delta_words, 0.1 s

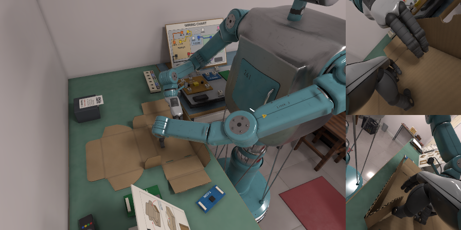R 27 683 688, 1 100 -5, 23 -5 -97, 56, tips 14 11 124, 21 82 126, 4 82 125. L -49 728 625, -1 100 0, 30 0 -95, 30, tips 15 -16 107, 16 -78 107, 6 -44 74. Base. Camera 728, 1 67 74, 100 -1 0

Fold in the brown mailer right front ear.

R right 19 down 5 near 4 ccw 1 tipright 1 close 2t500501500i500500500m500500500 L right 5 down 13 near 2 tipaway 0 open 2t503502501i500500501m500500500 B500500500
